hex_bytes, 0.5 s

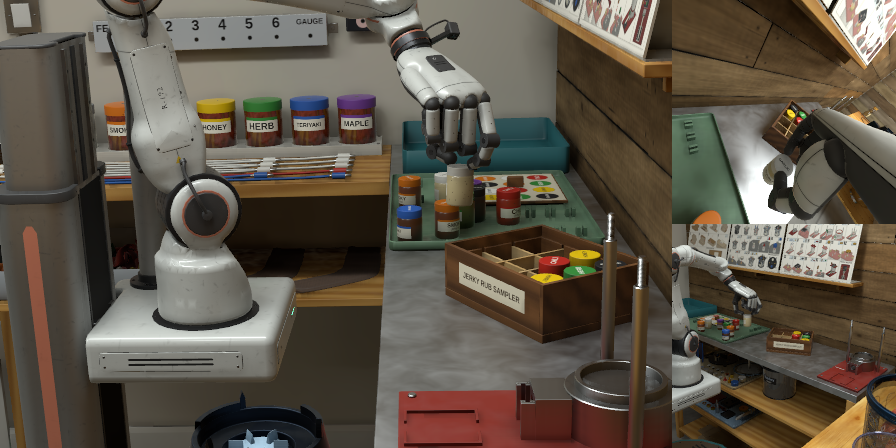R 179 363 1612, 3 100 -3, 54 -4 -84, 19, tips 24 39 155, 25 94 157, 9 63 94, -14 60 83, -31 58 75. Base. Camera 509, -1 26 96, 100 4 0

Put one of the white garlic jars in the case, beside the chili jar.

5C3D7A85B7F381880DF997F98347EB8027D97F28008007E67FA80B7E080680D7F4800800800
